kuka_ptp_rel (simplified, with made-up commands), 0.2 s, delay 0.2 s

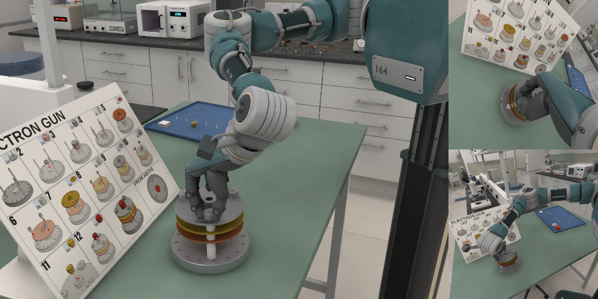R joints 86 3 -99 79 66 -108 144, 554 54 120, 3 3 -100, 37 -93 -2, 14, tips 13 30 124, 23 55 124, 7 62 126, -11 43 56, -22 42 51. Torso joints 760. Base. Camera 805 635 523, -40 -82 -41, -90 44 -1

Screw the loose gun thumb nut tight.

PTP_REL {A1 0.11, A2 -0.02, A3 -0.02, A4 0.48, A5 0.41, A6 -0.48, A7 -0.80}
GRIP(0.2)
SET_thumb({thumb_x 1.8, thumb_y -10.3, thumb_z 3.9})
SET_index({index_x 1.6, index_y 4.3, index_z 2.1})
SET_middle({middle_x 0.7, middle_y 7.3, middle_z 3.9})
